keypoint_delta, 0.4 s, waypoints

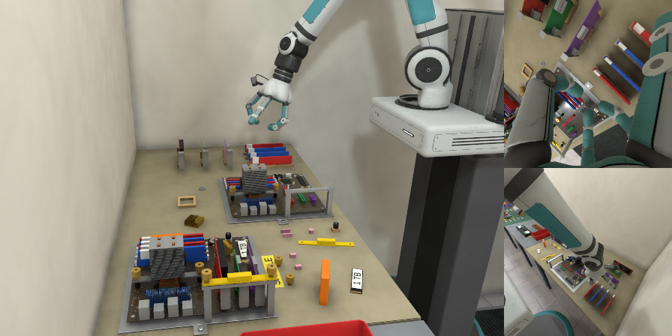R 41 393 1301, -33 93 -16, 94 32 -13, 34, tips 0 -25 133, 113 -37 129, 15 20 133, -14 20 133, -113 -37 129. Base. Camera 1332, 0 38 93, 100 -1 0

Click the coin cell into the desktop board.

R461496472526509466511507552t500500500i500500500m500501500r500500500l500500500 B500500500
